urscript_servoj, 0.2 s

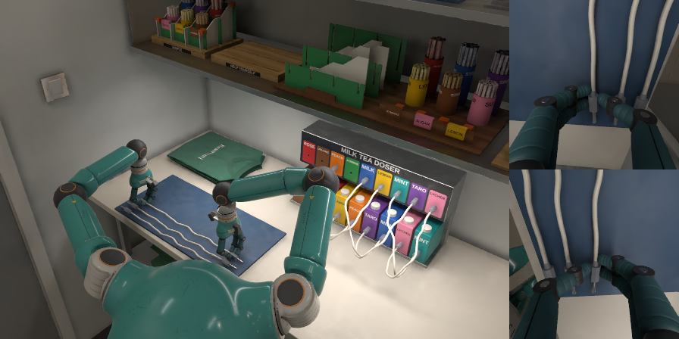R joints 140 40 -100 107 112 -72 116, 413 7 23, -2 -6 -100, 89 -46 1, 8, tips 0 -12 143, 12 12 145, -12 14 146. L joints 105 75 -71 72 92 -89 -6, 616 393 23, 6 4 -100, -89 46 -3, 8, tips 0 13 143, 12 -11 144, -12 -14 145. Torso joints 368. Base. Camera -627 -289 1060, 82 17 -55, 20 -98 0
servoj([2.4448, 0.7049, -1.7371, 1.8712, 1.9482, -1.2584, 2.0238]) # right
rq_move(239) # right
set_thumb([0.000, -0.012, 0.143]) # right
set_index([0.012, 0.012, 0.145]) # right
set_middle([-0.012, 0.014, 0.146]) # right
servoj([1.8356, 1.3144, -1.2392, 1.2613, 1.6074, -1.5542, -0.1003]) # left
rq_move(238) # left
set_thumb([0.000, 0.013, 0.143]) # left
set_index([0.012, -0.011, 0.144]) # left
set_middle([-0.012, -0.014, 0.145]) # left
set_torso([0.368])
set_base([0.000, 0.000, 0.0000])

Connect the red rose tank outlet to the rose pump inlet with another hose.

servoj([2.4491, 0.7094, -1.7354, 1.8635, 1.9519, -1.2734, 2.0050]) # right
rq_move(255) # right
set_thumb([0.000, 0.000, 0.138]) # right
set_index([0.012, 0.004, 0.142]) # right
set_middle([-0.012, 0.002, 0.141]) # right
servoj([1.8462, 1.3050, -1.2355, 1.2457, 1.6056, -1.5652, -0.1221]) # left
rq_move(255) # left
set_thumb([0.000, 0.001, 0.138]) # left
set_index([0.012, -0.003, 0.142]) # left
set_middle([-0.012, -0.003, 0.141]) # left
set_base([0.000, 0.000, -0.0002])
